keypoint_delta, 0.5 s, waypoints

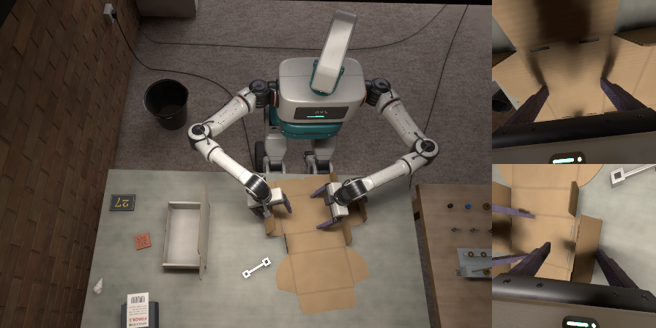R 123 1444 398, 32 94 -10, -94 31 -12, 107. L 300 1500 418, -37 93 -5, 13 0 -99, 120. Base. Camera 1518, 1 92 39, 100 -1 0

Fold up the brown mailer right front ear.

R478510566413542511494483521 L499514500500500500500499500 B500500500
